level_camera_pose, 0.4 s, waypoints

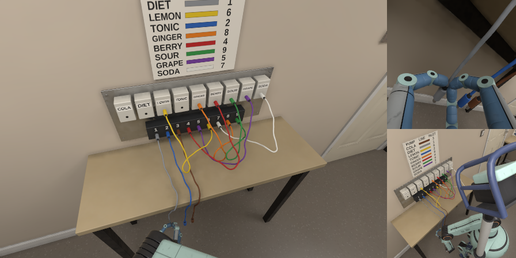R -98 934 312, -2 2 100, 100 -7 2, 3, tips 0 -15 132, 2 2 132, -9 6 130. Base. Camera 1515, 0 69 72, 100 0 0
R475733328498502600600493502003t500500500i500500500m500500500 B500500500

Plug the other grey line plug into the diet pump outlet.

R475729325498502600600493502000t500510495i487492487m510494493
